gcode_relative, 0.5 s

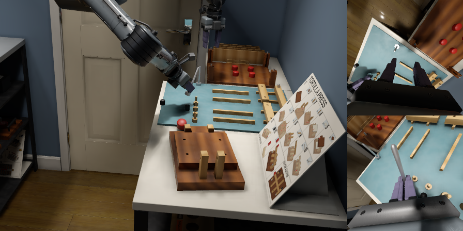R 368 83 85, 36 62 -69, 78 -61 -13, 7. L 399 329 201, 0 0 -100, 82 57 0, 46. Base. Camera 684 -1498 759, -21 87 -45, 96 26 5

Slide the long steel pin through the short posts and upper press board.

T1 G91 G1 X-16.0 Y-89.9 Z-0.9 A-12.0 B15.8 C-5.8 S0.1
